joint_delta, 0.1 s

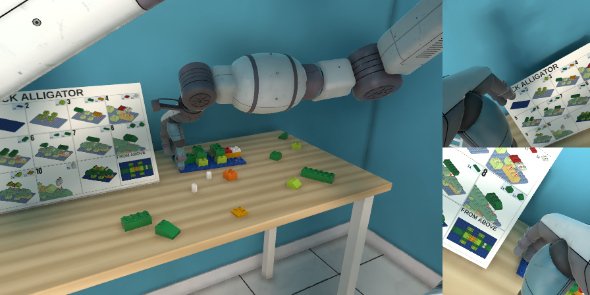R joints 57 17 -78 93 12 -83 82, 654 102 830, 4 0 -100, 99 -13 4, 80, tips 21 7 153, 30 108 155, 5 108 154. L joints 33 53 -3 112 50 -89 20, 637 450 1134, 0 0 -100, -100 0 0, 119, tips 21 14 152, 30 -130 154, 6 -130 154. Torso joints 561. Base. Camera -151 461 1199, 78 -50 -37, -53 -85 1

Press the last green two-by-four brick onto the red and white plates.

R490462482506484468513501t500500500i500500500m500500500 L499500500499500501500500 B500500500
